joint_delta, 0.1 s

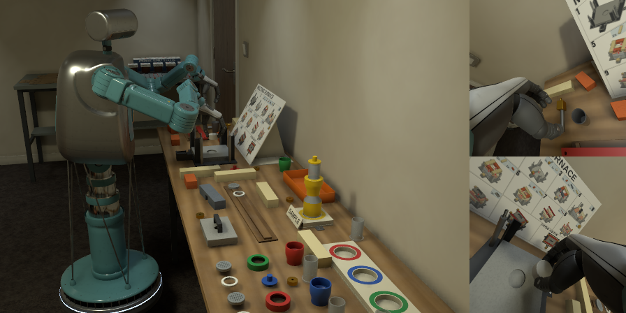R joints 73 27 -75 116 33 -107 92, 487 -101 110, 0 -1 -100, 95 -30 0, 33, tips 15 21 125, 21 70 126, 5 69 124. L joints 54 38 -30 108 27 -105 53, 556 303 164, 0 -1 -100, -90 -43 0, 48, tips 15 -15 124, 21 -78 126, 4 -78 125. Torso joints 291. Base. Camera 103 -2080 699, 22 92 -32, 97 -24 -1

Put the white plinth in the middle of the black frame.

R467478465470458538513485t501513498i499492498m500496499 L512472478451437478560498t500498500i500502500m500502500 B500500500
